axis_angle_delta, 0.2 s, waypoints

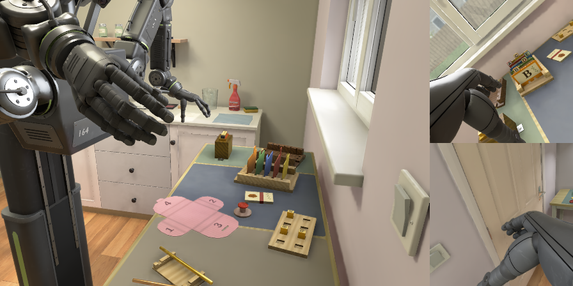R 481 -340 425, 73 37 -57, 47 -88 2, 81, tips 13 -10 103, 18 89 104, 3 90 105, -11 90 102, -24 88 86. L 204 443 191, 28 -2 -96, -95 -12 -27, 81, tips 13 11 103, 18 -88 105, 4 -90 105, -10 -90 102, -23 -86 86. Base. Camera 653 -664 513, -30 89 -34, 95 32 1

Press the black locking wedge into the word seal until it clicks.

done
